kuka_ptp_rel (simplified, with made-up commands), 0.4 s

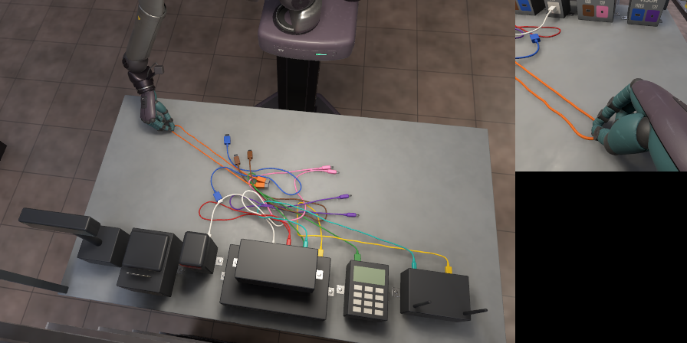R joints 73 72 -1 77 -121 -61 83, 340 -382 814, 8 55 -83, 99 -15 0, 0, tips 16 45 123, 17 55 125, 6 44 69, -10 41 61, -21 40 56. Torso joints 755. Base. Camera 942 97 1950, -38 -13 -91, -17 98 -7

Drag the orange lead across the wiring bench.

PTP_REL {A1 0.94, A2 3.95, A3 -3.18, A4 -13.86, A5 -1.94, A6 -8.27, A7 6.91}
SET_middle({middle_x 0.0, middle_y 0.0, middle_z 1.2})
SET_ring({ring_x 0.0, ring_y -0.6, ring_z 1.0})
SET_little({little_x 0.3, little_y -0.6, little_z 1.2})
SET_base({forward 0.1, left 0.1, turn_left 0.05})
